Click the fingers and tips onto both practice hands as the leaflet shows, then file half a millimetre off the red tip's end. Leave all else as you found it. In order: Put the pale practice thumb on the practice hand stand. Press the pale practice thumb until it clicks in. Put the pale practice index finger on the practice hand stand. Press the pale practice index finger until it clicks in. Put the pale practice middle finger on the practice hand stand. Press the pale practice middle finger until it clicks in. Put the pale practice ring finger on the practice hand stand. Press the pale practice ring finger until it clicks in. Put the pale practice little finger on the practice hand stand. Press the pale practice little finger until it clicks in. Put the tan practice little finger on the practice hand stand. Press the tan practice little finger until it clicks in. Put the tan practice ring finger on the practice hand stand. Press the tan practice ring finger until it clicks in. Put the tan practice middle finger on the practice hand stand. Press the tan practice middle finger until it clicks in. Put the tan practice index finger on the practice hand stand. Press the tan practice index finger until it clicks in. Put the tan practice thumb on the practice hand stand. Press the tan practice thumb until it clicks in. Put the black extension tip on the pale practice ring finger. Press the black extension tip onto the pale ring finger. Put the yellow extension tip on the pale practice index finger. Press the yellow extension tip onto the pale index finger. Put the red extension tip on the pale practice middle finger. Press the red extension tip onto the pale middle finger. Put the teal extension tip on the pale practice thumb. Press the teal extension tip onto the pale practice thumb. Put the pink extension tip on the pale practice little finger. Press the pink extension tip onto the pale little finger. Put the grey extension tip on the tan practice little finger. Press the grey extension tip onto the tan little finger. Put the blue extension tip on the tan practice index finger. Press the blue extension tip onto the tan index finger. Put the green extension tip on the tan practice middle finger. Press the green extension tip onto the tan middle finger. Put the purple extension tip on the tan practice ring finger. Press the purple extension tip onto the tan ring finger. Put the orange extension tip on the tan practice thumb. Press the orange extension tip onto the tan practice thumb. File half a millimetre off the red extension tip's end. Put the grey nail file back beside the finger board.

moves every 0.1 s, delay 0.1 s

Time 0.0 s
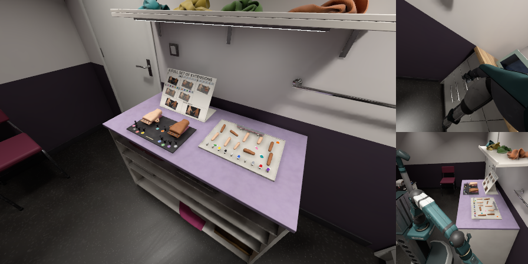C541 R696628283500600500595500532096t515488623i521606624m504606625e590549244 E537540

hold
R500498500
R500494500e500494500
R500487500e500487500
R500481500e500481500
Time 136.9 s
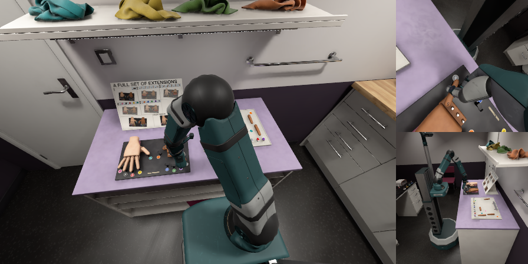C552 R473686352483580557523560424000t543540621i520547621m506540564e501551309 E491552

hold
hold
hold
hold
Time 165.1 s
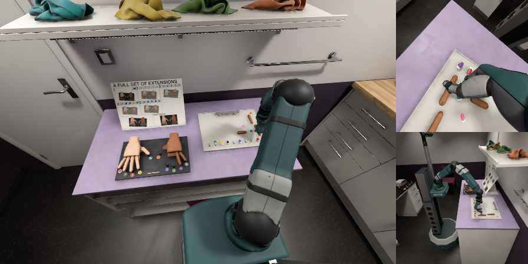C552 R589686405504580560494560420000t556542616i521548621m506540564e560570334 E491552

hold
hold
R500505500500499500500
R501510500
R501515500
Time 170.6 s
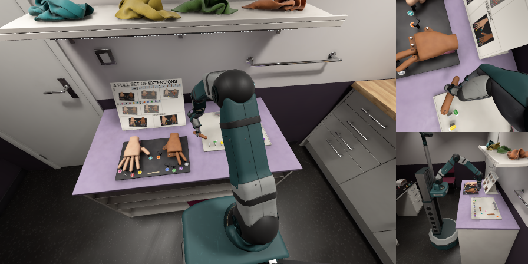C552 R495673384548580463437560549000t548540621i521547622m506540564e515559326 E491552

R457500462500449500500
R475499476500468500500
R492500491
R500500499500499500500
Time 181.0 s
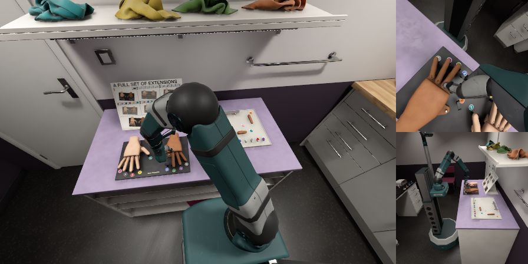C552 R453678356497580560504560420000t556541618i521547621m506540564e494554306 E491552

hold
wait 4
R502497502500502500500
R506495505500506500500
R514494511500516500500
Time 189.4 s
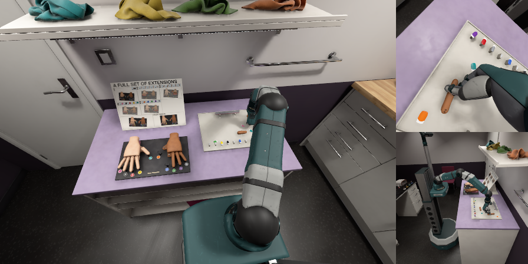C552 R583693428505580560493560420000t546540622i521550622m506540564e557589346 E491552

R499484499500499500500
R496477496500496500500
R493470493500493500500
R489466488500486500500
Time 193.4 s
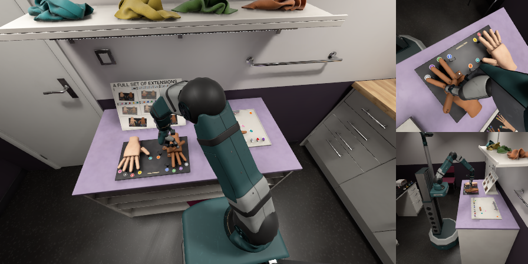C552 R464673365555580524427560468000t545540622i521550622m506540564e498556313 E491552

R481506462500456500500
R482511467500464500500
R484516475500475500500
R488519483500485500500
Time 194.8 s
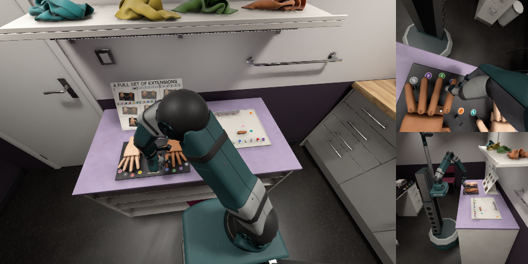C552 R451682344521580556472560425000t545539622i521550622m506540564e490556304 E491552

R500503507501507501500
R499504510501510501500
R499505512501512501500
R500504509501509501500
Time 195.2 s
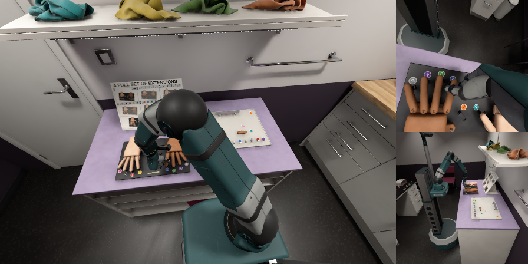C552 R450684347527580554463560429000t545539622i521550622m506540564e489557305 E491552

R500503504500504501500
R500502500
R500502499500500500500
hold
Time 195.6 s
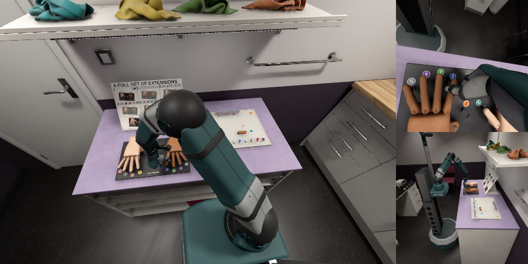C552 R451685349529580553459560432000t545540622i521550622m506540564e489558307 E491552

R500501499
R500501500
R501501502
R501501503500501500500
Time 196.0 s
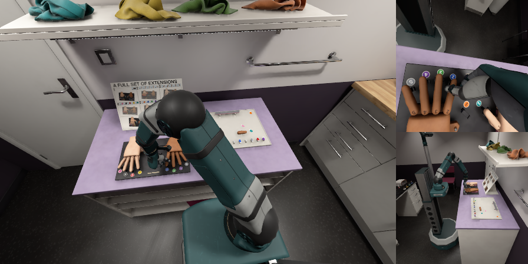C552 R451686349529580553459560432000t545540622i521550622m506540564e488559307 E491552

hold
R500501500500500500500
R499502499500499500500
hold
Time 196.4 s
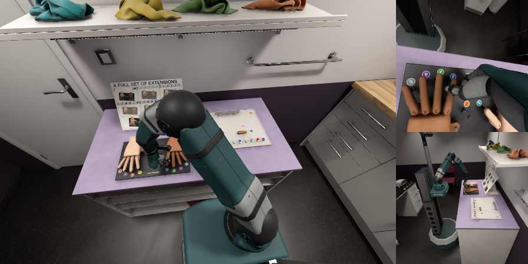C552 R451686349530580553458560432000t545540622i521550622m506540564e488559307 E491552

hold
R500502500
R500502501
hold
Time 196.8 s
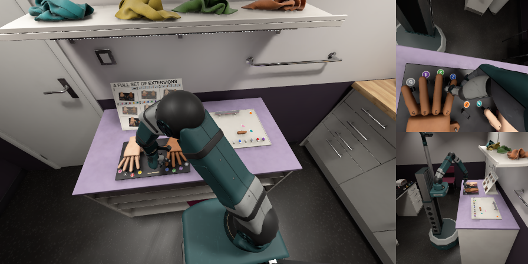C552 R450686349530580553459560432000t545539622i521549621m506540564e488559307 E491552

hold
R500502501
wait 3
R500501501
hold
hold
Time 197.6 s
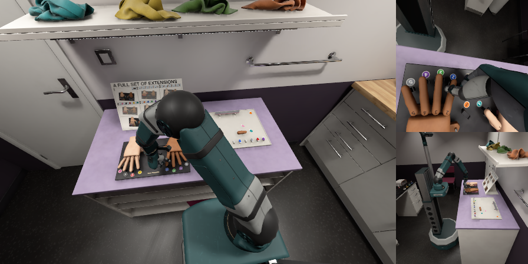C552 R450686349530580553459560432000t545539622i521549621m506540564e488559308 E491552

R500502500
R500502499
R500503499
hold
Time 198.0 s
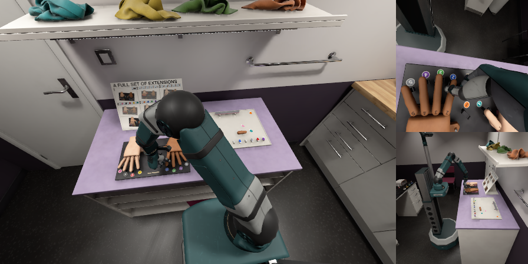C552 R450686349530580553459560432000t545538623i521548621m506540564e488559307 E491552

R501503501
R501503502
R501503502500501500500
hold
R501504501t496503500
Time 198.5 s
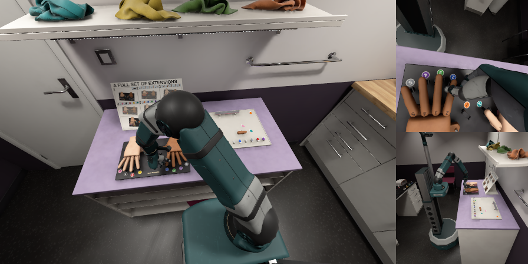C552 R450686349530580552458560432000t545538623i521548621m506540564e488559308 E491552

R500504500500499501500
R500504499
hold
R500504501
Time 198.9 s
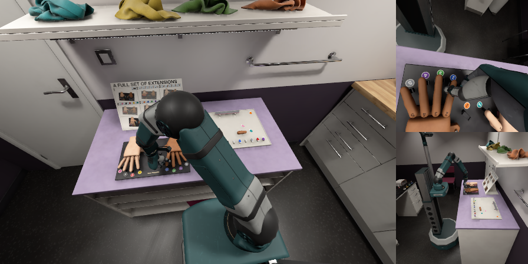C552 R450687348530580553459560432000t546536623i521548621m506540564e487559308 E491552

R500504502500500500500t497504500i500499500
hold
Rt496505500
hold
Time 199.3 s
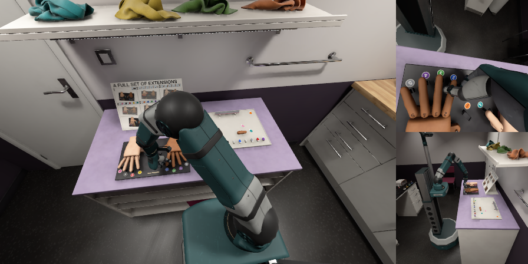C552 R451687349530580552459560432000t547536623i521547621m506540564e487560308 E491552

R500503502
hold
hold
R499503501500499500500
R499502501499499499500
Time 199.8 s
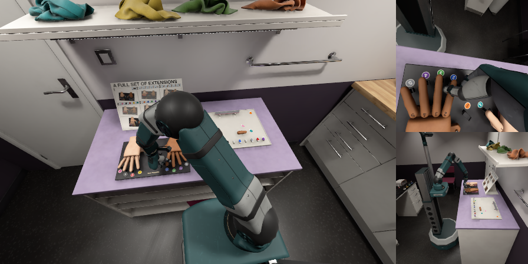C552 R451687349530580552459560432000t547536623i521547621m506540564e487560308 E491552

R498502501499499498500
R498502501499499499500
R499502500
R499503499500499500500
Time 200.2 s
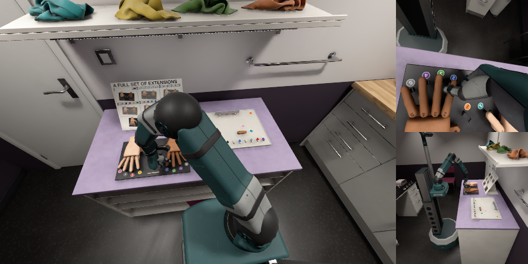C552 R450687348531580551461560430000t547536623i521547621m506540564e487561308 E491552

R499503499
R499503499
R500503501
R500503503
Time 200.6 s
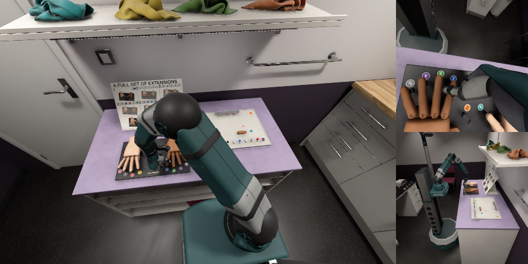C552 R450688348531580551462560430000t547534623i521546621m506540564e486561308 E491552

Ri500499500
R499504502t496504500
R499504501
R499504500t496504500
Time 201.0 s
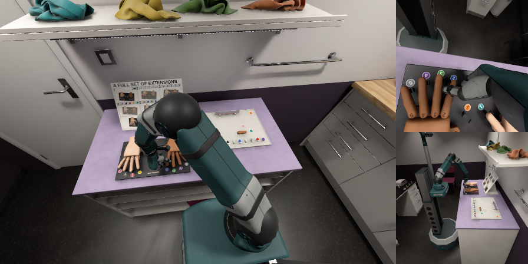C552 R450688348531580551462560430000t548534623i521546621m506540564e486561309 E491552

R499504500
R499504500
Rt497504500
hold
R500500500500500500500
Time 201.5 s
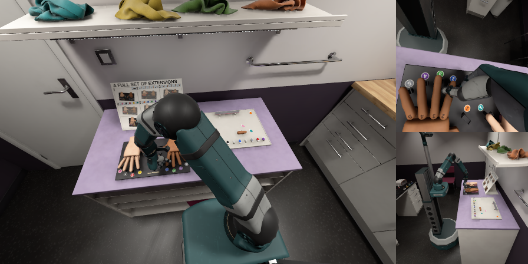C552 R450688348531580551462560430000t549532623i521545620m506540564e486561308 E491552

hold
hold
hold
hold
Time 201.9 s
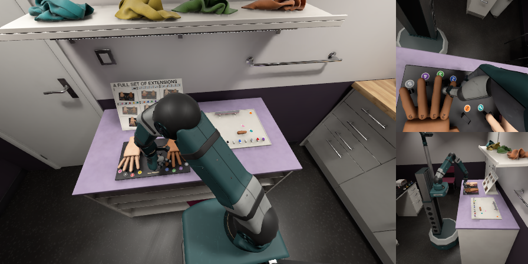C552 R450688348532580551462560430000t548533623i521545621m506540564e486561308 E491552

Rt498503500
Rt500503499
Rt500502499
Rt500502499
Rt500504499
Rt500506498
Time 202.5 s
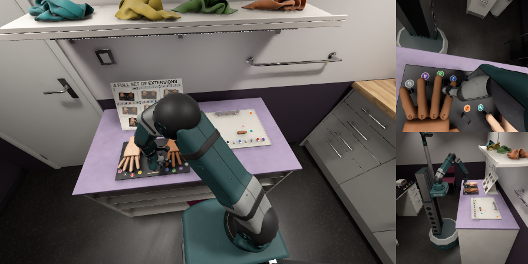C552 R450688348531580551462560430000t549533622i521545621m506540564e486561308 E491552

Rt500508498
Rt499509498
Rt500508498
Rt500505499
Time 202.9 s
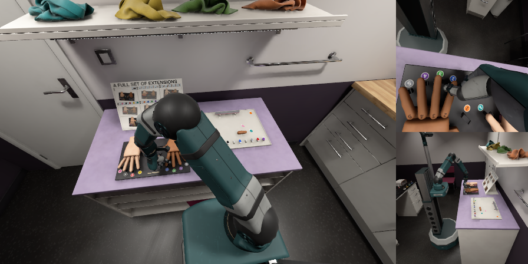C552 R450688348531580551462560430000t550538621i521545621m506540564e486561308 E491552

Rt500502499
Rt500498500
Rt502495500
Rt502492501
Rt502492501
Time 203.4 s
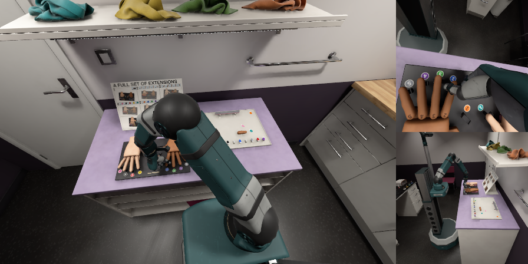C552 R450688348531580551462560430000t552538620i521545621m506540564e486561308 E491552

Rt501498501
Rt499503500
R500500501t500507499
Rt499510498
R500500500t499504499
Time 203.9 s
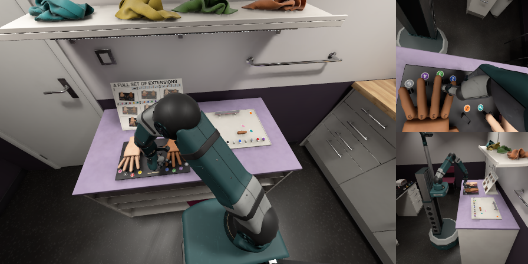C552 R450688348531580551462560430000t552536620i521545621m506540564e486561308 E491552

R500500500t499499500
Rt499495501
R500497500t502492500
R500492500t502493500
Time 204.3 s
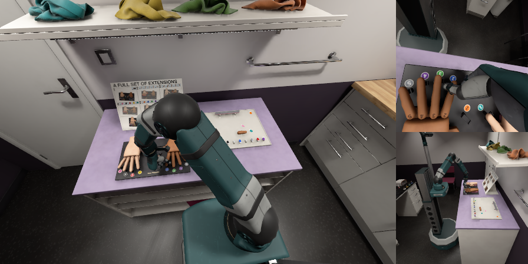C552 R450688348531580551462560430000t552537620i521545621m506540564e486561308 E491552

R500486500t500499500
R500483499t499503501
R500489499
Rt499503500
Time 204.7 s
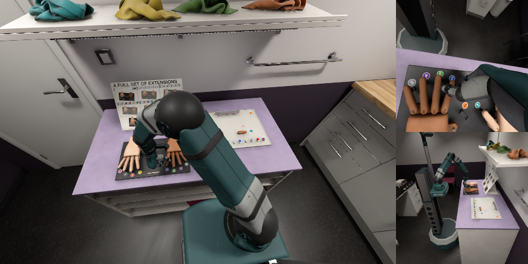C552 R450683348531580551462560430000t553534620i521545621m506540564e488558306 E491552

hold
R500499500
R500495500
R500490500
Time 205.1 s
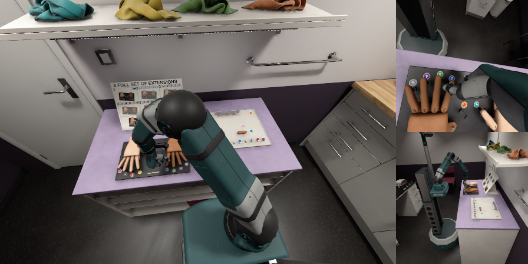C552 R450682347531580551462560430000t552537620i521545621m506540564e489558306 E491552

R500488500
R501488500
R501492500
R500497500
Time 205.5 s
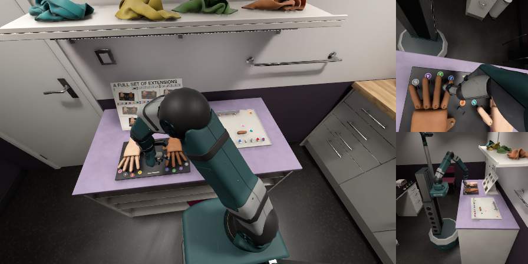C552 R450677348531580551462560430000t552537620i521545621m506540564e491555304 E491552

hold
hold
R499503505500495501500
R498506510500488501500
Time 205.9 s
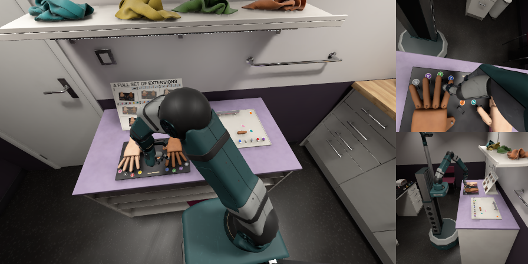C552 R450677348531580551462560429000t552537620i521545621m506540564e491555304 E491552

R496511516500482501500
R495514519501478502500
R496517516501481501500
R498517511501488501500
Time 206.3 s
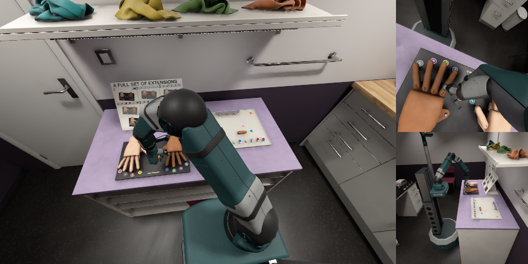C552 R448682355514580558482560422000t552537620i521545621m506540564e489558308 E491552

R499515505
R500512501500498500500
R501513501
R502513503t498505500
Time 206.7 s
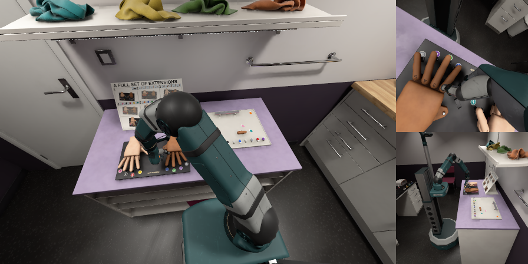C552 R446686357510580559488560421000t554533620i521545621m506540564e486562311 E491552

Rt499511498
Rt498516497
Rt497521496
Rt495524494
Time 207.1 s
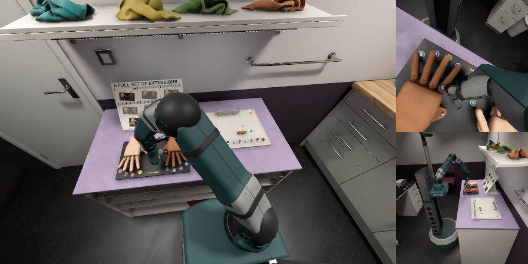C552 R446686357510580559488560421000t556533620i521545621m506540564e486562311 E491552

Rt494527492
Rt493528490
Rt492529489
Rt493528488
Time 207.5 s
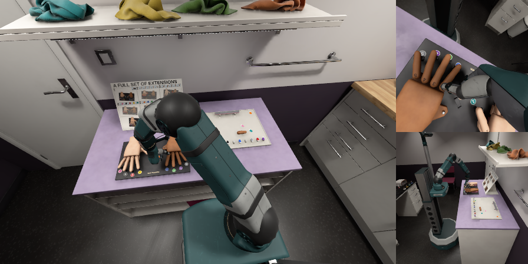C552 R446686357510580559489560421000t556537619i521545621m506540564e486563311 E491552

R504512501t493527488
R504508500t493527488
R504502500
R503493499
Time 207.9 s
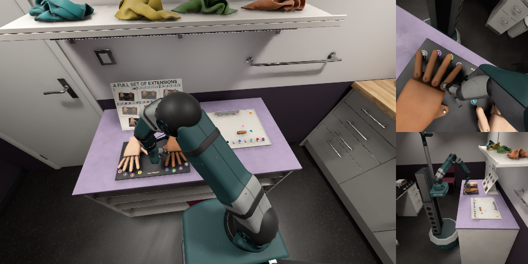C552 R446685357510580559489559420000t554539618i521545621m506540564e487562311 E491552

R502484498t495522492
R500482499t499504500
R500485500501501501500t501484509
R501493500t502479509
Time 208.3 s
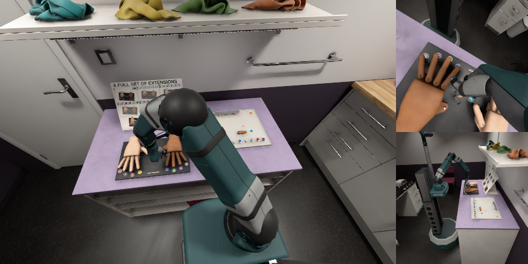C552 R447679357509580559488560421000t551555614i521545621m506540564e490558308 E491552

Rt501483506
R500500500t501490503
hold
Rt495502501i499502501
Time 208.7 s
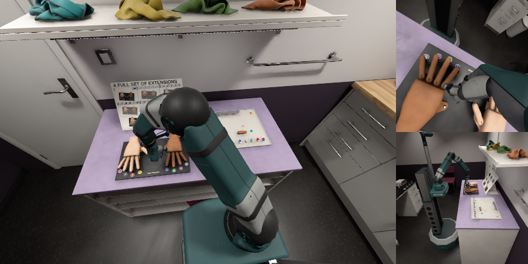C552 R447678357509580559488560421000t552539620i521545621m506540564e490558308 E491552

Rt506504497
hold
Ri500501500
hold
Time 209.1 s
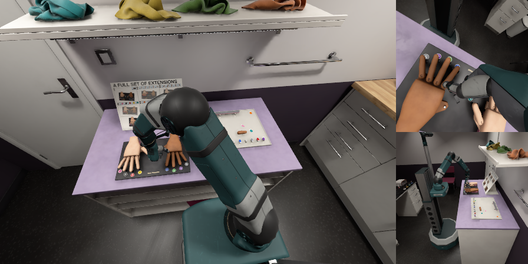C552 R447678357509580559488560421000t557542618i520547621m506540564e490558308 E491552

hold
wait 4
R503497502500502500500t500498500
R507495504500506500500
R517494510500515500500
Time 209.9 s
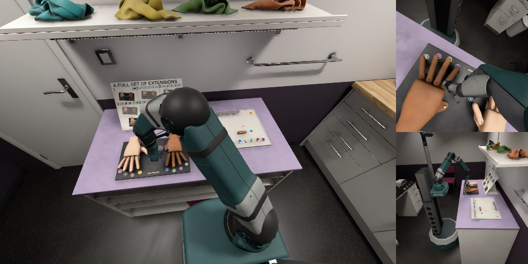C552 R447678357510580559487560421000t558542617i520548621m506540564e491557308 E491552

R527495517500525500500t501500500
R536497524500536500500t500501500
R541499527500545500500
R544500528500550500500t500499500
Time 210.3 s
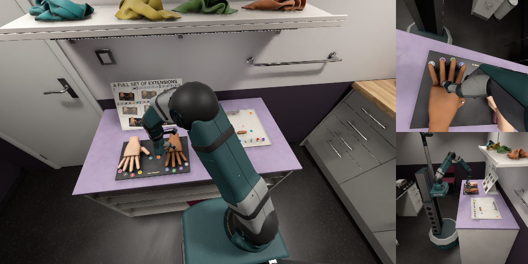C552 R459676364530580552460560431000t558541617i520548621m506540564e496556311 E491552

R546500528500552500500
R548500526500553500500
R550500525500553500500
R552500524500554500500
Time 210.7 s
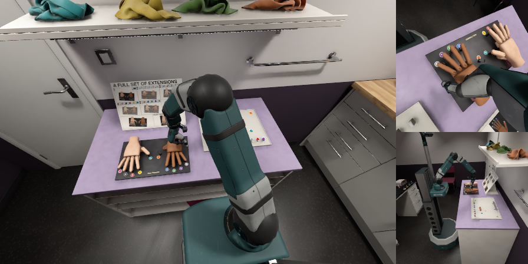C552 R480676374558580516423560478000t558540617i520548621m506540564e505557319 E491552

R553500522500554500500t500501500
R553500519501554500500
R553500516501554500500
R553499514500553500500t500499500
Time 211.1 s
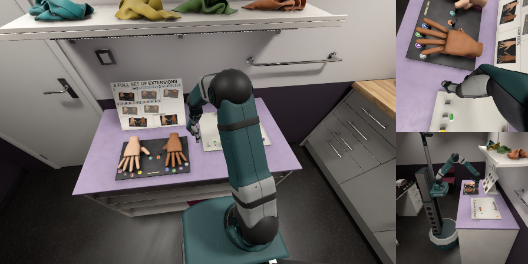C552 R502676382552580469432560541000t558540617i520548621m506540564e517558326 E491552

R553499512500553500500
R551500510501553500500
R549500508501552500500t500501500
R548500506500551500500t500501500
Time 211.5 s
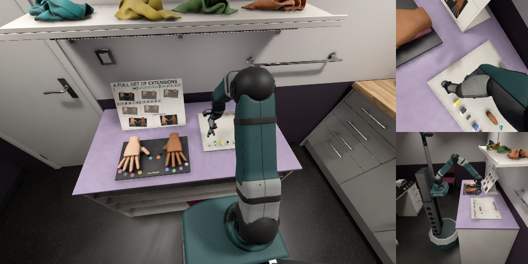C552 R526676386508580440490560579000t558540617i520548621m506540564e533558329 E491552

R546500506500551500500
R543500506500550500500t500499500
R541500505501549500500
R539500505501547500500
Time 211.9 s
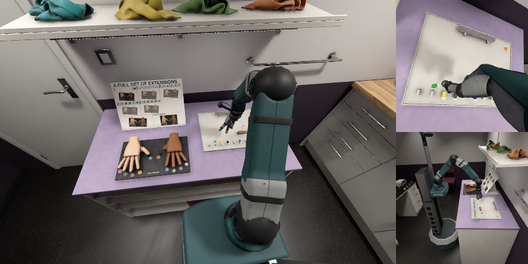C552 R542676389469580448541561568000t558540617i520548621m506540564e542558329 E491552

R537500506500546500500t500501500
R534502507500543500500
R530504508500537500500
R525510507500527500500t500499500
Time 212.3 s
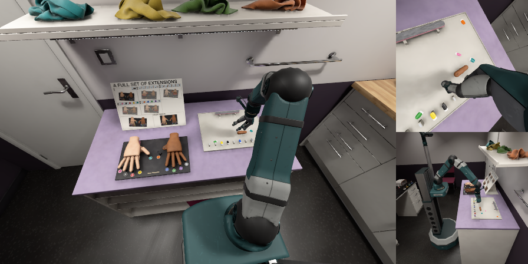C552 R557676393443580480575560526000t558540617i520548621m506540564e550559328 E491552

R520515506500518500500
R516517506501511500500
R513518505501507500500t500501500
R509514504500505500500
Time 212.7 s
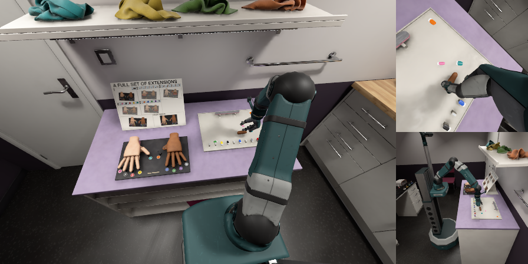C552 R567682396440580498580560502000t558540617i520548621m506540564e555563330 E491552

R506509503500503500500t500501500
R503504501t500499500
R501501500
hold
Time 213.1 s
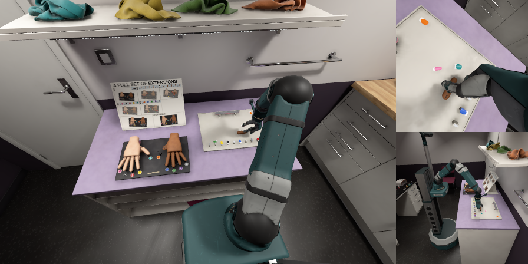C552 R570686397440580501580560498000t558540617i520548621m506540564e557566333 E491552

Rt500501500
hold
Rt500501500
Rt500499500
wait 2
R500505500500501500500t500501500
R500510500
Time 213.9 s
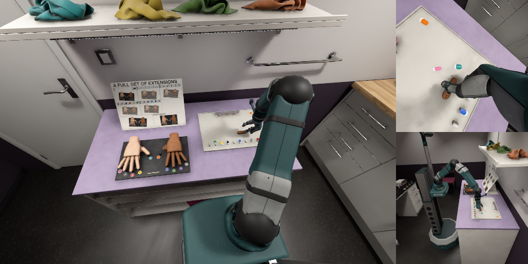C552 R570686398440580502580560498000t558539617i520548621m506540564e557567333 E491552

R500515500t500501500
R500517500t500499500
R500513500
R500508500
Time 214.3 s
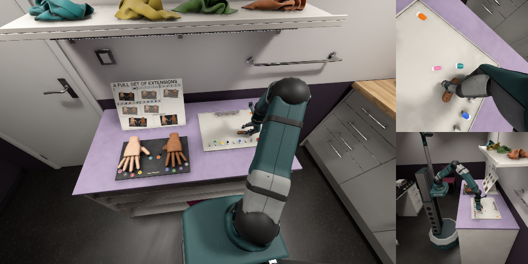C552 R570693398440580502580560497000t558540617i520547621m506540564e558570336 E491552

Rt500501500
hold
Rt500501500
Rt500499500
Rt494499502
hold
